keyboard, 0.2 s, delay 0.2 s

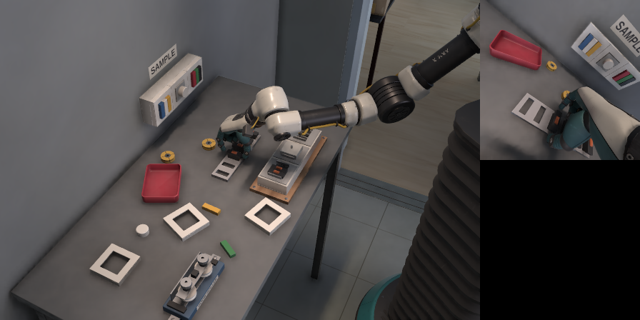R -18 1006 1117, 0 100 0, -89 0 46, 37, tips 15 11 125, 15 81 125, 7 43 74, -10 40 66, -21 39 60. Base. Camera 1042, 0 68 73, 100 0 0

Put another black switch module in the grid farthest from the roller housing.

> x25 thumb 0 1 0 index 0 1 0
